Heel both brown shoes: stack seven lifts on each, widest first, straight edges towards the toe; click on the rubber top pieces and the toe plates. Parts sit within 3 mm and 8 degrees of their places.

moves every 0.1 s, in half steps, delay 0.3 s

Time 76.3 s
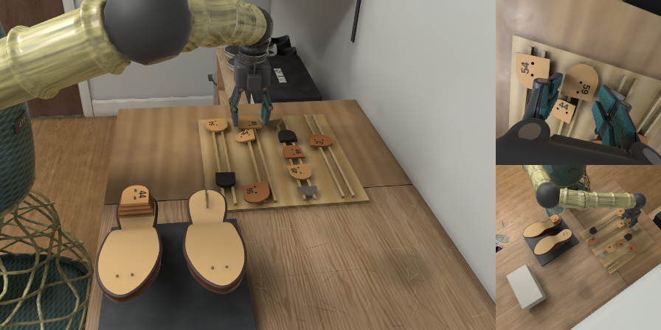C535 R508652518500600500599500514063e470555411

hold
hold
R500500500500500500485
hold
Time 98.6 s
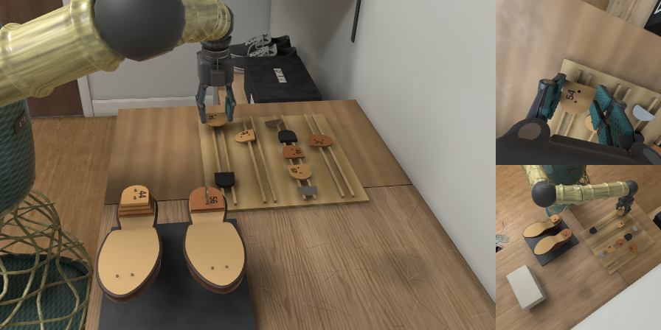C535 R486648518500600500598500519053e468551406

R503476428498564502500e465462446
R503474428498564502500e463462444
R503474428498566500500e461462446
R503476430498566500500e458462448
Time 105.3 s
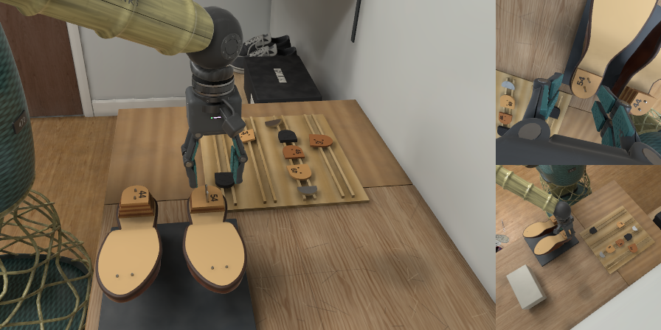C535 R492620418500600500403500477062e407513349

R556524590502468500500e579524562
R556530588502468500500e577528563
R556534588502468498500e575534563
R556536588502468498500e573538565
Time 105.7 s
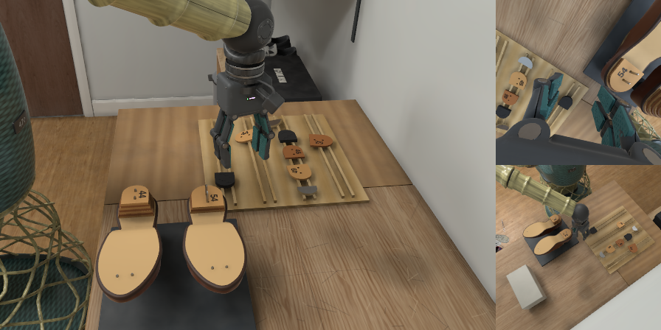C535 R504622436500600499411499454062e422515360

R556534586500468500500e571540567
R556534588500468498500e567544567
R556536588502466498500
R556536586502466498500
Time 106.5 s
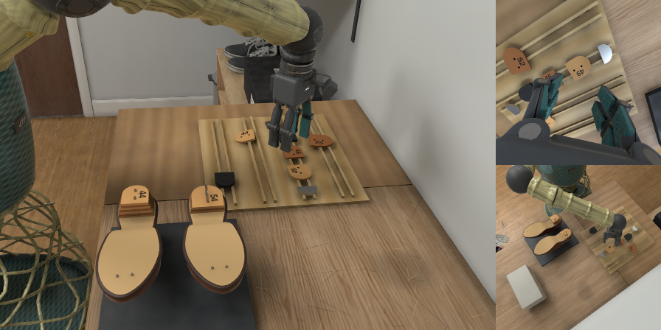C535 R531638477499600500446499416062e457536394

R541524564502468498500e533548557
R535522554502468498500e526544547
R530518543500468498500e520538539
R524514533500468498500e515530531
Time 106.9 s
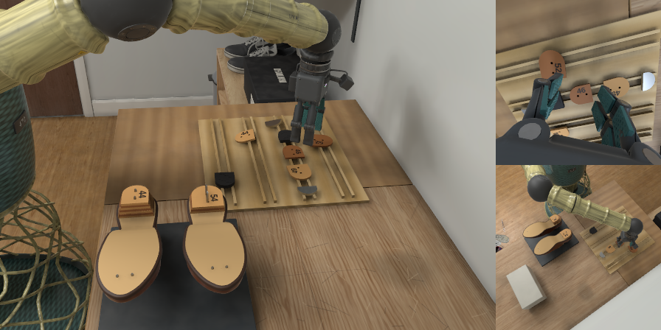C535 R541643492499600500466499406062e465545406

R515510525500474498500e511524522
R511504516502484498500
R506504508502492500500
R502500504500496500500
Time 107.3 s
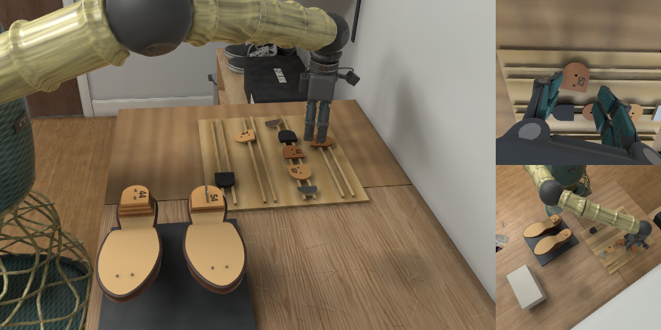C535 R547647500499600500489499401062e470554415

hold
hold
R500500498
hold
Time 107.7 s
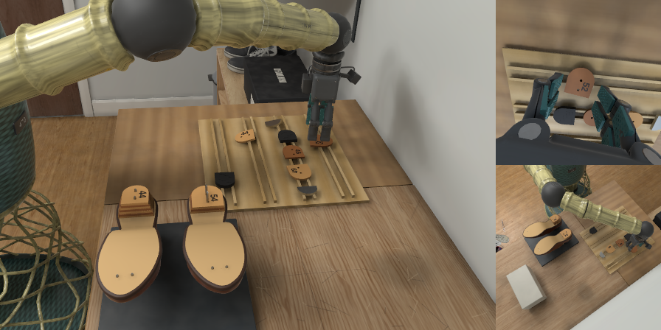C535 R548648502500600500496500400062e471556417

hold
hold
R500500498
hold
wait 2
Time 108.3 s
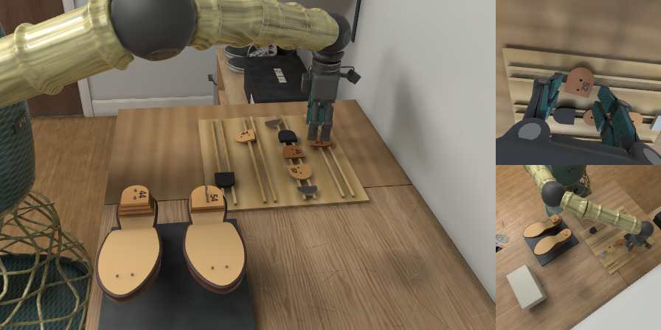C535 R548648502500600500495500400062e471556417

R498508500
R498518500500498500500
R498524500
R500524500
R500520500
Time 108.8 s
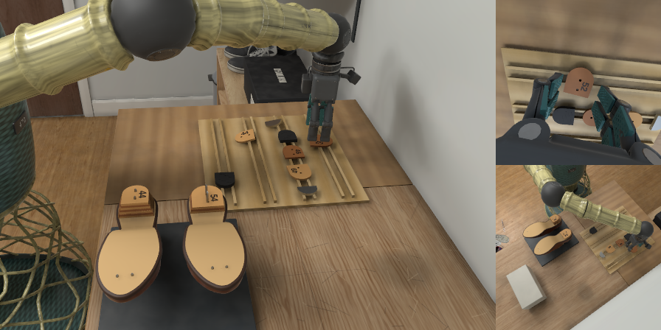C535 R548649502500600500495500400062e471556417

R500514500
hold
hold
R500500500500498500478
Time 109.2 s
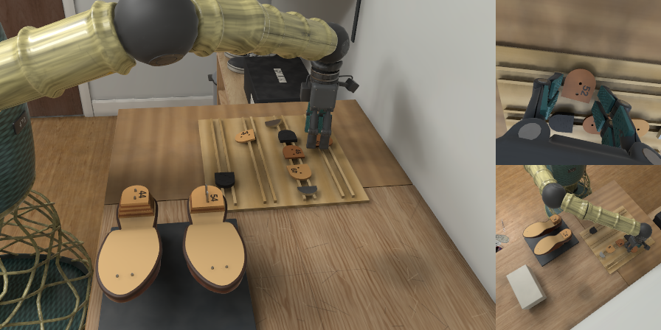C535 R548654502500600500496500400062e472558417

hold
hold
hold
hold
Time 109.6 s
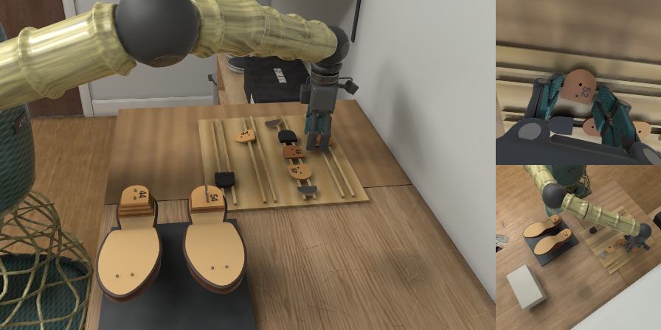C535 R548654502500600500497500400062e472559417

hold
R498494500
R498484500
R496468492500498500500e495486486
R489458482500494500500e491478472
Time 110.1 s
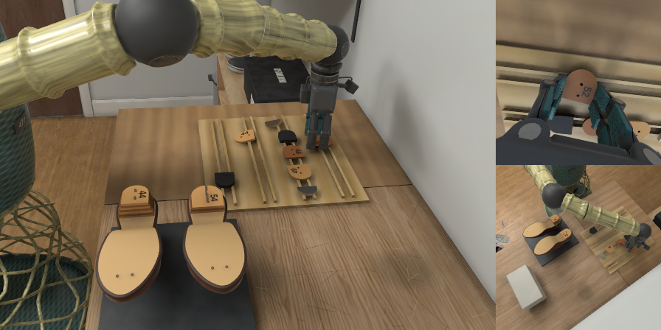C535 R548654501500600500497500400051e472559417

R474458461500484500500e484468449
R461462440500472500500e479466427
R452462424500462500500e474468409
R448464416500456502500e469472399
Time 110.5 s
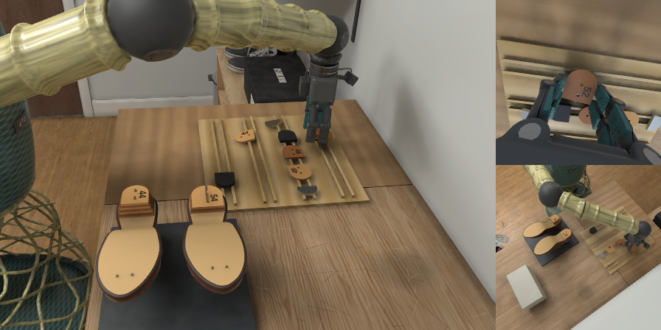C535 R545646497500600500503500400051e469553411

R444466414500452502500e465474399
R444466414500452502500e461480400
R444464412498454502500e459486400
R444466412498454502500e457490402
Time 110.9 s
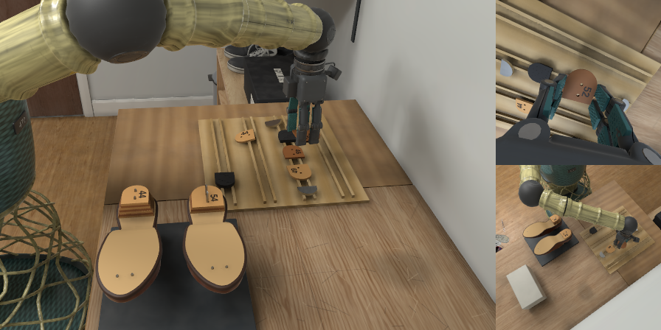C535 R535639482501600500530500405051e464548395

R446466414498452502500e454494404
R444466414500454502500e450498406
R444466412500454502500e446500406
R444464412498454502500e444506408
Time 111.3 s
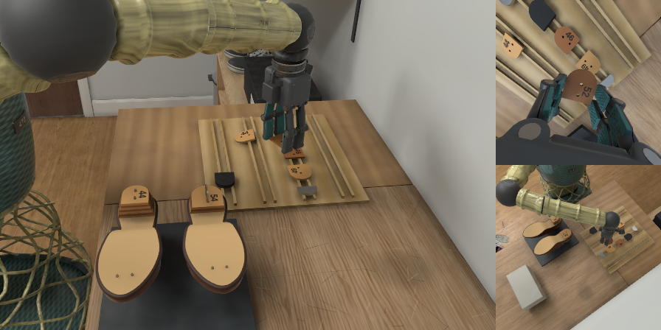C535 R523632463501600500562500422051e455544372

R444468412498454502500e440510411
R446470414498452502500e436514413
R446476416498452502500e438520417
R448484418498454502500e438524421
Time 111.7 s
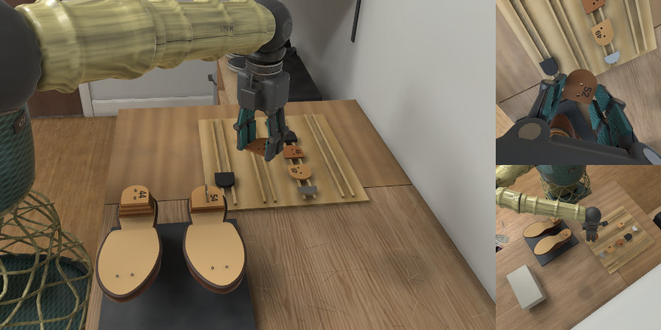C535 R510624444501600500585500448051e442544351

R453492426500454502500e443528431
R459498436500454502500e449528440
R465500446498458500500e458528450
R470502453498464500500
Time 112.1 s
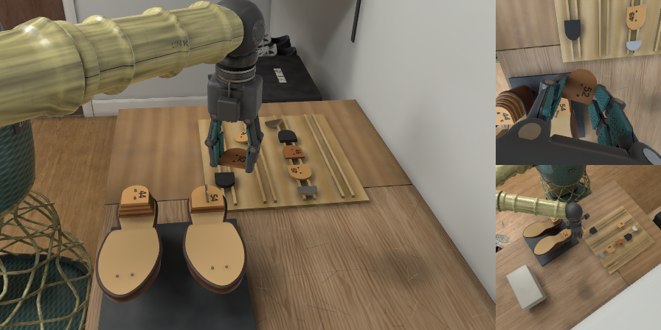C535 R498620426501600500598500481051e428548333

R476506463500476502500
R483508473500488502500
R489508484
R496508494498498500500
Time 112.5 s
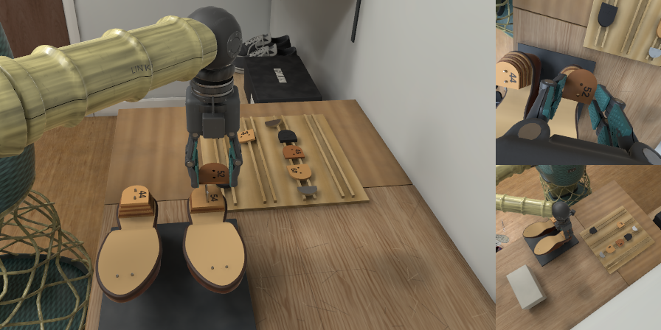C535 R491620415501600500599499511051e417555321

hold
hold
hold
R498498500
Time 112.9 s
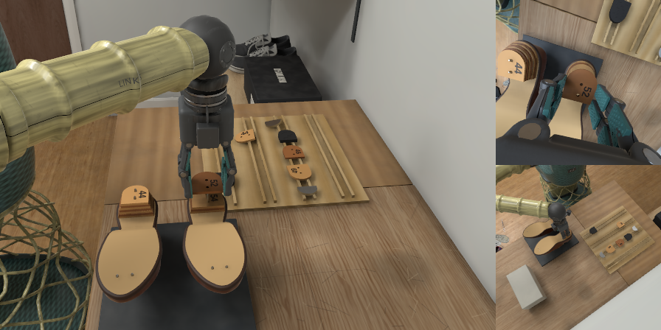C535 R489622411500600500599500514051e414557318

hold
hold
R498498502
hold
hold
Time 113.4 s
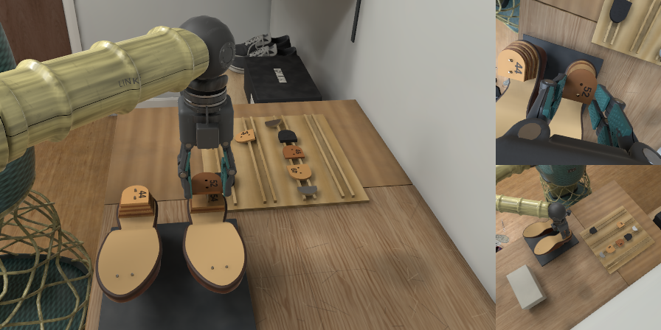C535 R488622411500600500599500514051e414557318

hold
R500504502
R500506502
R500508502
R500510502
R500518500
R500522500
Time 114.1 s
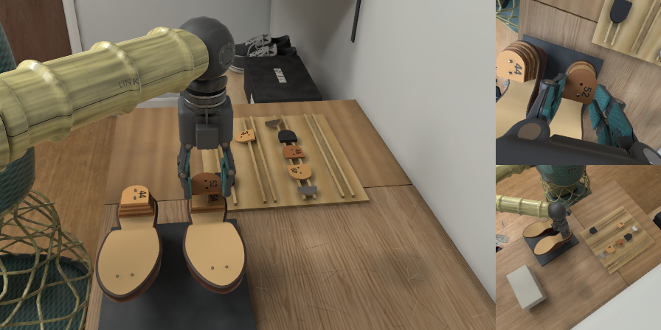C535 R488623412500600500599500514051e414557318

R500522500
R498520500e504514496
R498512500
R500504500
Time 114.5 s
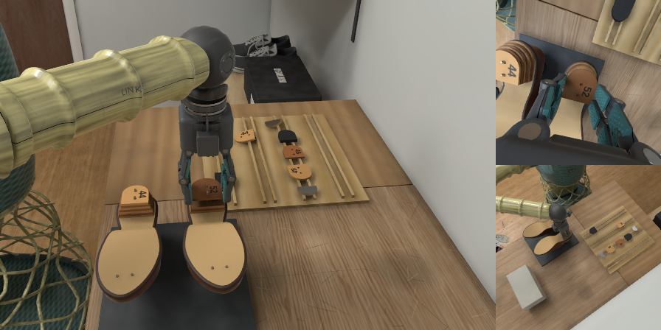C535 R488626412500600500599500514051e415558318

hold
hold
R500500500500500500513
hold
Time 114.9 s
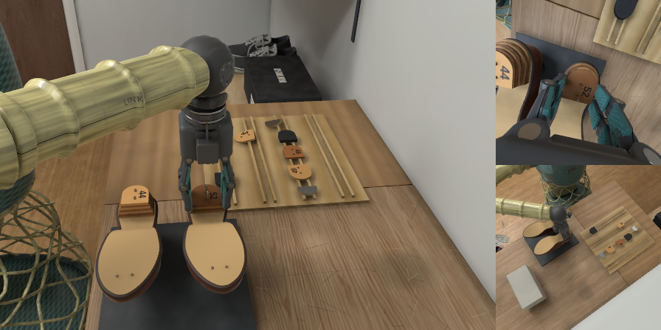C535 R488629412500600500599500514051e415560317

hold
hold
R500494502
R500486502
